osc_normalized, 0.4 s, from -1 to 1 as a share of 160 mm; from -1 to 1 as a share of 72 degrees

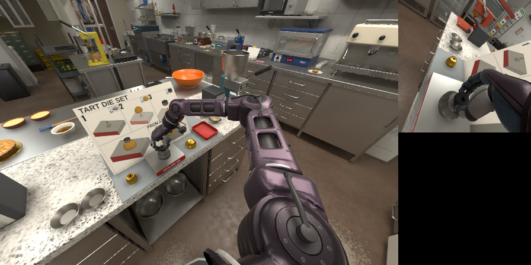R 521 -219 93, -1 -1 -100, 46 89 -1, 23, tips 12 21 104, 20 57 105, 5 57 105, -8 35 48, -18 34 43. Base. Head -43 41. Camera 113 -61 533, 56 -51 -65, -68 -74 0

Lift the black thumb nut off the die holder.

[-0.003, 0.002, 0.025, 0.003, -0.002, 0.171, 0.83, 0.006, 0.064, -0.032, -0.003, -0.035, -0.010, 0.000, -0.036, -0.019, -0.006, 0.005, -0.004, -0.001, 0.005, -0.006, 0.000, 0.000, 0.000, 0.000, 0.000]
